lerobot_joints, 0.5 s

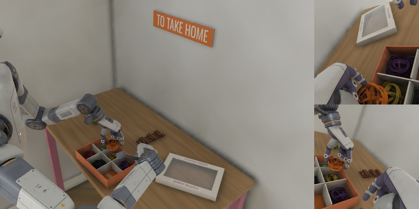R joints 60 48 -74 95 117 -44 -40, 521 -80 128, -15 40 -91, 40 86 31, 5, tips 15 32 125, 15 62 125, 7 43 74, -10 40 66, -22 39 59. L joints 12 26 -25 124 23 -84 22, 467 133 71, -2 -7 -100, -95 31 0, 41, tips 15 -9 124, 15 -85 126, 6 -44 66, -10 -42 59, -21 -41 53. Torso joints 679. Base. Camera 288 -907 905, 30 81 -51, 94 -33 3
{"right_j1.pos": 60.4, "right_j2.pos": 47.8, "right_j3.pos": -74.4, "right_j4.pos": 94.5, "right_j5.pos": 116.9, "right_j6.pos": -43.7, "right_j7.pos": -39.5, "right_grip.pos": 6, "right_thumb_x.pos": 14.6, "right_thumb_y.pos": 32.4, "right_thumb_z.pos": 124.8, "right_index_x.pos": 15.5, "right_index_y.pos": 62.3, "right_index_z.pos": 125.4, "right_middle_x.pos": 6.5, "right_middle_y.pos": 43.5, "right_middle_z.pos": 74.1, "right_ring_x.pos": -9.9, "right_ring_y.pos": 40.2, "right_ring_z.pos": 66.1, "right_little_x.pos": -21.6, "right_little_y.pos": 39.4, "right_little_z.pos": 59.2, "left_j1.pos": 11.7, "left_j2.pos": 26.5, "left_j3.pos": -25.0, "left_j4.pos": 124.2, "left_j5.pos": 23.1, "left_j6.pos": -83.5, "left_j7.pos": 21.6, "left_grip.pos": 43, "left_thumb_x.pos": 15.0, "left_thumb_y.pos": -8.6, "left_thumb_z.pos": 124.5, "left_index_x.pos": 15.1, "left_index_y.pos": -85.1, "left_index_z.pos": 125.6, "left_middle_x.pos": 6.3, "left_middle_y.pos": -44.4, "left_middle_z.pos": 66.4, "left_ring_x.pos": -9.6, "left_ring_y.pos": -41.9, "left_ring_z.pos": 58.5, "left_little_x.pos": -21.2, "left_little_y.pos": -40.8, "left_little_z.pos": 53.2, "t1.pos": 679.3, "forward.pos": 0.0, "left.pos": 0.0, "turn_left.pos": 0.0}

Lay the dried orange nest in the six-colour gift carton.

{"right_j1.pos": 60.3, "right_j2.pos": 47.8, "right_j3.pos": -74.5, "right_j4.pos": 94.5, "right_j5.pos": 116.9, "right_j6.pos": -43.6, "right_j7.pos": -39.5, "right_grip.pos": 6, "right_thumb_x.pos": 14.6, "right_thumb_y.pos": 32.5, "right_thumb_z.pos": 124.8, "right_index_x.pos": 14.9, "right_index_y.pos": 62.8, "right_index_z.pos": 125.5, "right_middle_x.pos": 6.5, "right_middle_y.pos": 43.4, "right_middle_z.pos": 74.0, "right_ring_x.pos": -10.0, "right_ring_y.pos": 40.3, "right_ring_z.pos": 65.8, "right_little_x.pos": -21.6, "right_little_y.pos": 39.3, "right_little_z.pos": 59.1, "left_j1.pos": 13.7, "left_j2.pos": 13.1, "left_j3.pos": -40.2, "left_j4.pos": 123.6, "left_j5.pos": 7.6, "left_j6.pos": -89.3, "left_j7.pos": 28.0, "left_grip.pos": 27, "left_thumb_x.pos": 14.7, "left_thumb_y.pos": -13.8, "left_thumb_z.pos": 124.5, "left_index_x.pos": 15.2, "left_index_y.pos": -80.3, "left_index_z.pos": 125.6, "left_middle_x.pos": 6.3, "left_middle_y.pos": -44.5, "left_middle_z.pos": 66.4, "left_ring_x.pos": -9.7, "left_ring_y.pos": -41.6, "left_ring_z.pos": 58.8, "left_little_x.pos": -20.6, "left_little_y.pos": -40.4, "left_little_z.pos": 53.9, "t1.pos": 679.3, "forward.pos": 0.1, "left.pos": -0.1, "turn_left.pos": 0.0}
